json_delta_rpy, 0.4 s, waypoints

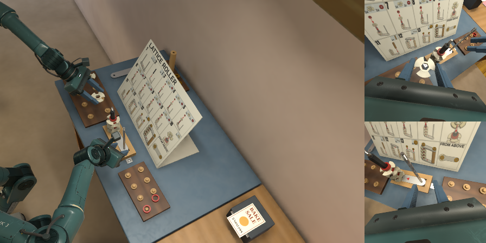R 535 -172 104, 64 32 -70, 44 -90 0, 39. L 546 57 149, 54 -45 -71, -65 -76 -1, 51. Base. Camera 310 -730 1131, 39 45 -81, 85 -50 13

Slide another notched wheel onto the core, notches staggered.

{"right": {"position": {"x": 27.2, "y": -107.9, "z": -19.4}, "rotation": {"roll": -0.3, "pitch": 0.3, "yaw": 10.3}}, "left": {"position": {"x": 19.8, "y": -84.1, "z": 37.7}, "rotation": {"roll": 0.0, "pitch": 0.0, "yaw": 9.5}, "grip": 0.37}}
